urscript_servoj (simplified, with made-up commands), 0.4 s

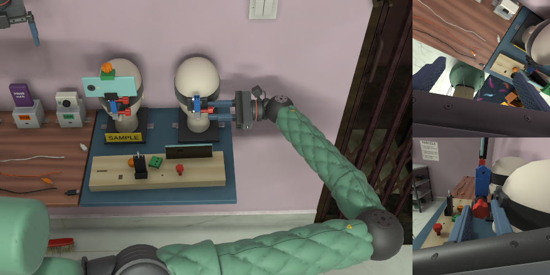R joints -41 83 35 102 -4 67 66, 625 -554 187, 26 97 0, 91 -25 32, 32. L joints 122 20 -96 83 -61 98 -116, 770 -43 437, 0 0 -100, 0 -100 0, 110. Torso joints 521. Camera -385 -261 1184, 66 -18 -73, -27 -96 -1
right: servoj([-0.7185, 1.4563, 0.6192, 1.7752, -0.0741, 1.1701, 1.1479])
right: rq_move(182)
left: servoj([2.1268, 0.3442, -1.6819, 1.4535, -1.0646, 1.7082, -2.0256])
left: rq_move(0)
set_torso([0.521])

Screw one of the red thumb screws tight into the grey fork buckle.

right: servoj([-0.5632, 1.4259, 0.4994, 1.7742, -0.1207, 1.1749, 0.2703])
